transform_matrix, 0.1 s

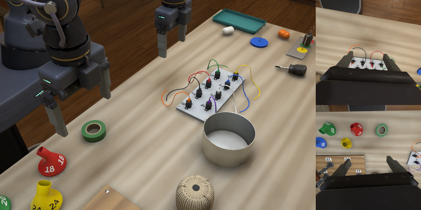R 445 -17 190, 0 0 -100, 0 100 0, 110. L 422 352 134, 0 0 -100, 2 100 0, 91. Camera 786 -284 578, -40 61 -68, 84 54 -1
right matrix: -1.000 0.000 -0.001 0.445 0.000 1.000 0.000 -0.017 0.001 0.000 -1.000 0.190; gripper: 0.110
left matrix: -1.000 0.017 -0.004 0.422 0.017 1.000 -0.003 0.352 0.004 -0.003 -1.000 0.134; gripper: 0.091

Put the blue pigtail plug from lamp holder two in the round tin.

left matrix: -0.999 0.035 0.002 0.472 0.035 0.999 0.001 0.369 -0.002 0.001 -1.000 0.126; gripper: 0.051
